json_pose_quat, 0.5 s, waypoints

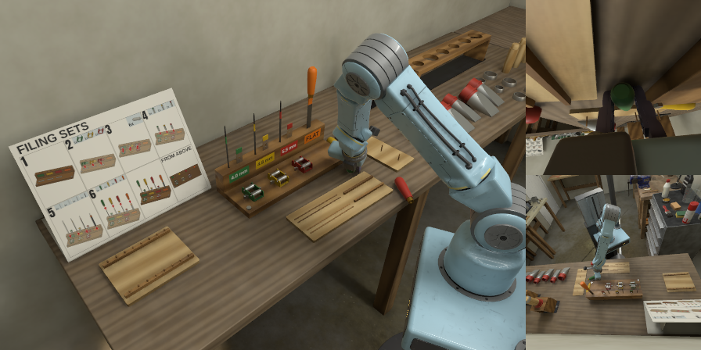R 404 -272 16, -7 -43 -90, 99 -17 0, 25. Camera 260 765 819, 31 -71 -63, -92 -39 -1
{"arm": {"position": [0.404, -0.272, 0.016], "rotation": [0.146, 0.745, 0.628, -0.172], "gripper": 0.025}}

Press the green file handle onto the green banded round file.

{"arm": {"position": [0.510, -0.193, 0.136], "rotation": [0.061, 0.852, 0.516, 0.066], "gripper": 0.000}}
